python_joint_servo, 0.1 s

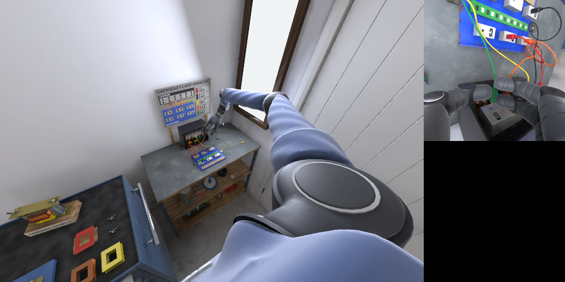R joints 72 59 -85 53 -72 33 -1, 829 -634 905, 12 56 -82, 4 83 56, 4, tips 0 -15 159, 15 9 160, -15 14 161. Torso joints 818. Base. Head -41 41. Camera 121 -66 1641, 56 -49 -67, -66 -75 0
arm.servo_j([1.259, 1.023, -1.485, 0.921, -1.256, 0.576, -0.019])
arm.gripper.move(0.004)
arm.move_thumb(0.000, -0.015, 0.159)
arm.move_index(0.015, 0.009, 0.160)
arm.move_middle(-0.015, 0.014, 0.161)
torso.move(0.818)
base.move(0.000, 0.000, 0.000)
head.move(-0.718, 0.721)

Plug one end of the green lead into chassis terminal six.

arm.servo_j([1.262, 1.011, -1.492, 0.906, -1.258, 0.574, -0.022])
arm.gripper.move(0.000)
arm.move_thumb(0.000, -0.012, 0.157)
arm.move_index(0.015, 0.007, 0.159)
arm.move_middle(-0.015, 0.010, 0.159)
